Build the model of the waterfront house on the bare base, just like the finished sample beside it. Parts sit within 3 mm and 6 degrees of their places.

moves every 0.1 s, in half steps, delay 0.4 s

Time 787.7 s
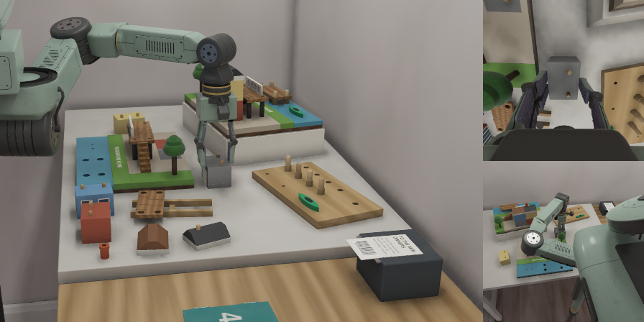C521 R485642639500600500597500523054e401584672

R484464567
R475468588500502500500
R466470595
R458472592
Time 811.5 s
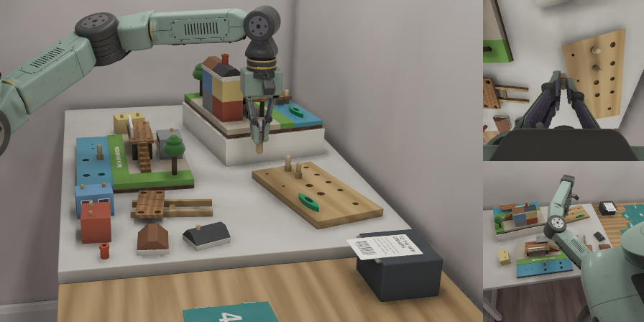C521 R504624634501600501598499519009e413575651

R397484528e409520536
R393492529e404522533
R394498528e401512523
R397504528
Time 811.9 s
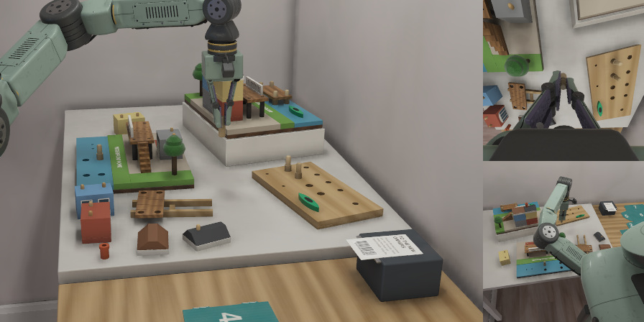C521 R483617639501600501598499519009e393570658

R397512528
R396518529498498501500
R397522528e394510491
R397526528e392514485
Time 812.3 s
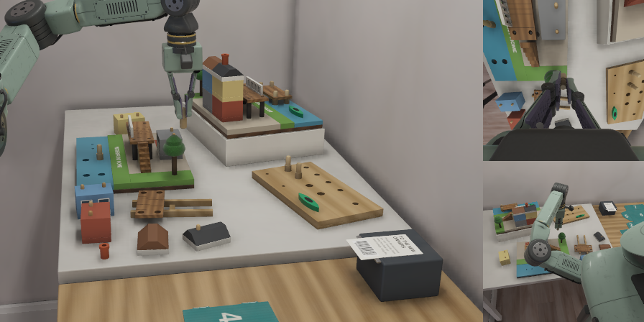C521 R461616644501600501598499519009e371574663

R399526527e398524483
R397528528e397534478
R400528528
R406530526500498503500e408524464
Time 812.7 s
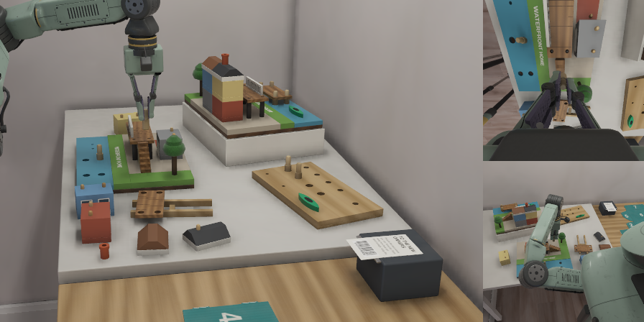C521 R439620650501600501598499520009e348577662

R415536524e415520460
R438548517e440524470
R465556509
R487550503
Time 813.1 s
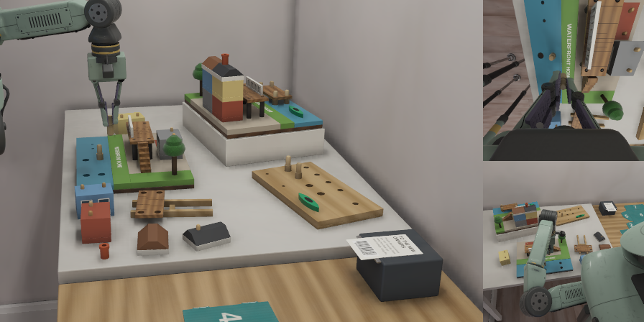C521 R418625655501600500598499520009e326584655

R496534501
R500518500500500500500
hold
hold
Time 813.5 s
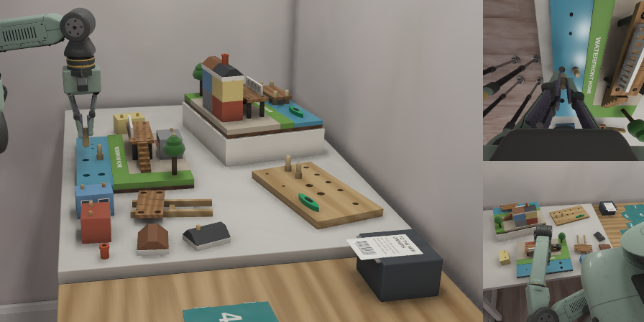C521 R406636658500600500598500521009e317590651

hold
hold
R501500502
R501504502
